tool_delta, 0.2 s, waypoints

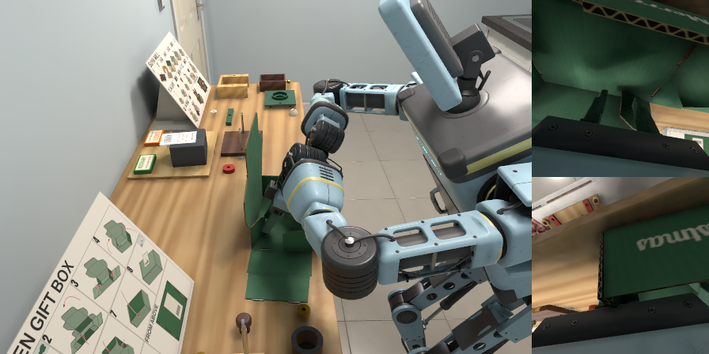R 37 706 975, -49 87 6, -12 0 -99, 10. L -22 692 829, -44 89 5, -12 0 -99, 44. Base. Camera 729, -2 56 83, 100 4 0

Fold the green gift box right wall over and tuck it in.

R505502517499499499498 L488490509501497500499 B500500500
